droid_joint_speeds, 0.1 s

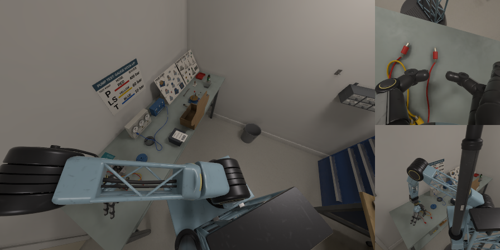R joints -76 58 -19 102 -145 -51 73, 287 506 68, -33 -23 -92, -75 66 10, 35, tips 0 -30 158, 30 125 157, 0 28 160, -30 125 157. Torso joints 694. Base. Camera 9 175 987, 56 -23 -80, -38 -93 0

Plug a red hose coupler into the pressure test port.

[-0.29, 0.37, -0.41, -0.60, -0.12, -1.17, -0.26, 0.77, 0.000, 0.000, 0.000, 0.000, 0.000, 0.000, 0.000, 0.000, 0.000, 0.000, 0.000, 0.000, -0.004, 0.000, 0.000, 0.00]
